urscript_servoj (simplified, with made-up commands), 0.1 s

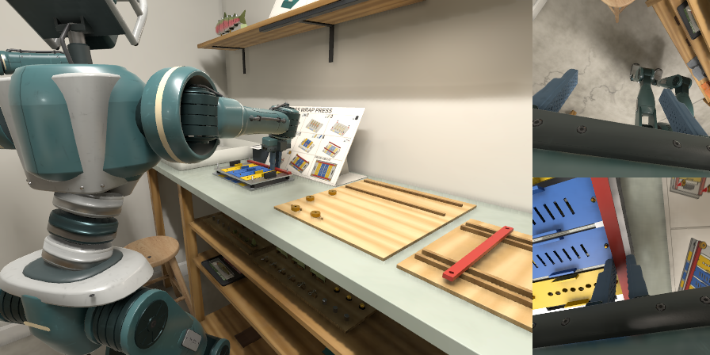R joints 81 22 -76 44 -99 84 -32, 646 -217 44, 8 11 -99, 80 -60 0, 15. L joints -12 115 26 111 118 -92 30, 365 370 236, 0 0 -100, 0 -100 0, 110. Torso joints 374. Base. Camera -458 -530 327, 92 29 -28, 29 -96 -3
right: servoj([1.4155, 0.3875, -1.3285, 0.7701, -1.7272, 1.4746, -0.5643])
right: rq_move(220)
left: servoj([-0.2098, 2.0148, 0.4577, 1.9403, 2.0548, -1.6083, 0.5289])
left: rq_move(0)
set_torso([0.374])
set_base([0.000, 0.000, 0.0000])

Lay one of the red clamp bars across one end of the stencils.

right: servoj([1.4143, 0.3877, -1.3290, 0.7707, -1.7275, 1.4731, -0.5640])
right: rq_move(197)
set_base([0.000, 0.000, -0.0001])
